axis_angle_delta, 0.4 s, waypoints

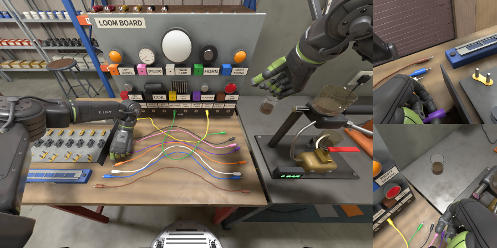R 437 -195 317, 27 56 -78, 40 -80 -44, 11, tips 18 28 106, 17 65 107, 6 44 74, -10 40 66, -21 39 60. L 415 309 -4, 0 38 -92, 100 2 1, 1, tips 18 -34 106, 19 -56 108, 7 -43 66, -10 -40 58, -21 -40 53. Base. Head 0 47. Camera 103 -1 530, 68 0 -73, 0 -100 0

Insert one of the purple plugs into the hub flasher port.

right position: 0.0 0.0 0.0; gripper: 1.1; thumb: 0.0 0.0 0.0; index: 0.0 0.0 0.0; middle: 0.0 0.0 0.0; ring: 0.0 0.0 0.0; little: 0.0 0.0 0.1
left position: -0.1 -0.3 1.5; gripper: 0.0; thumb: 0.1 -1.2 -0.7; index: 0.2 1.2 -0.7; middle: 0.0 -0.1 -0.3; ring: -0.1 -0.3 -0.2; little: 0.0 -0.1 -0.1
base: 0.0 0.0 0.0
head: 0.1 0.0
